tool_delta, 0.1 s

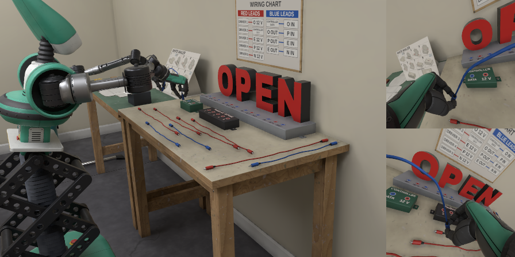R -78 447 1878, 15 97 21, 96 -19 19, 1, tips 14 35 123, 16 59 125, 7 45 65, -10 42 58, -22 41 52. L -191 449 2102, 22 97 -3, -56 11 -82, 1, tips 14 -36 124, 16 -58 126, 6 -45 65, -10 -43 57, -22 -42 52. Base. Camera 578, -2 31 95, 100 6 0

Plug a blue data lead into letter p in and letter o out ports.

R511522499500515508499t500505499i500496499m500500499r500501499l501500500 L524487498500517494499t501492498i502509497m500500500r500500500l501501500 B500500500
